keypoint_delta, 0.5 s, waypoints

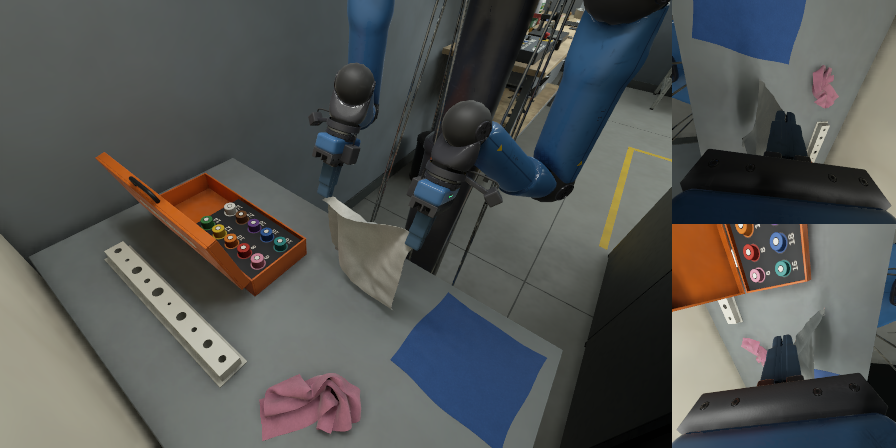R -6 440 572, -23 93 -28, 60 36 72, 1. L 169 444 428, -23 93 -28, -60 -36 -72, 2. Base. Camera 701, 3 69 73, 100 -4 0

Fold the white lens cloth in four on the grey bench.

R499500500503501504498498498 L501502500502500503496497496 B500500500
